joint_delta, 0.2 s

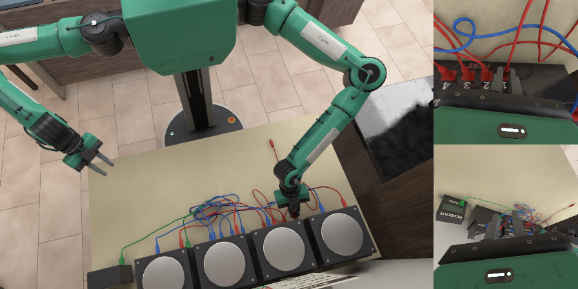R joints 70 95 -77 135 90 -54 -6, 425 -351 256, 34 36 -87, -72 70 1, 26. L joints 79 40 -110 94 43 -58 73, 684 244 55, 52 12 -85, 2 99 15, 12. Torso joints 757. Base. Camera 801 -32 1098, -40 5 -91, 23 97 -4

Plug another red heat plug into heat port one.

L494495501489498505499488 B500500500
